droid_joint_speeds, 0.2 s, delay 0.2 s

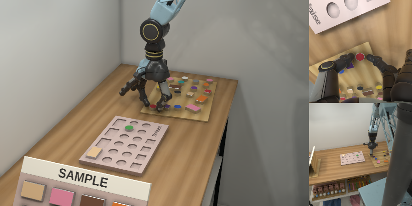R joints 11 45 -2 107 3 28 20, 684 -139 32, 0 0 -100, 82 -58 0, 34, tips 0 -29 176, 30 125 157, 0 28 178, -30 124 157. Torso joints 533. Camera 583 1146 694, 7 -89 -46, -100 -9 3

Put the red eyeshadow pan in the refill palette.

[0.00, 0.00, 0.00, 0.00, 0.00, 0.00, 0.00, 0.84, 0.000, 0.016, 0.000, 0.000, 0.000, 0.000, 0.000, -0.015, 0.000, 0.000, 0.000, 0.000, 0.000]
